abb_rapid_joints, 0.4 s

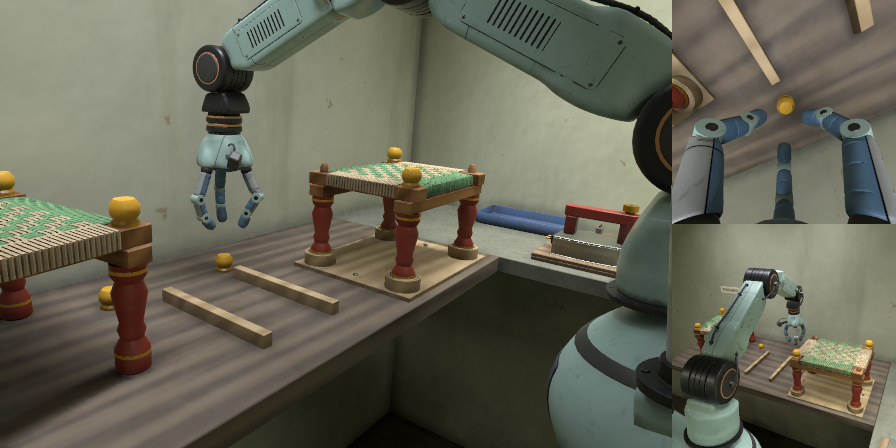R joints -14 47 62 -3 62 -22, 604 157 97, 0 -1 -100, 79 61 0, 46, tips 0 -31 146, 27 16 146, -26 16 146. Torso joints 252. Base. Camera -147 621 322, 69 -68 -25, -69 -72 5
MoveAbsJ [-14.3,47.0,62.1,-2.9,62.2,-22.4], vmax, fine, tool0;
g_MoveTo 45.9;
Set_thumb [0.0,-30.9,146.5];
Set_index [26.9,15.6,145.9];
Set_middle [-26.5,15.8,146.1];
Set_torso [252.2];
Set_base [0.0,0.0,0.0];

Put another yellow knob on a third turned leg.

MoveAbsJ [-14.3,50.7,62.2,-3.0,58.3,-22.4], vmax, fine, tool0;
g_MoveTo 45.4;
Set_thumb [0.0,-30.5,146.4];
Set_index [26.5,15.0,145.8];
Set_middle [-26.4,15.8,146.2];
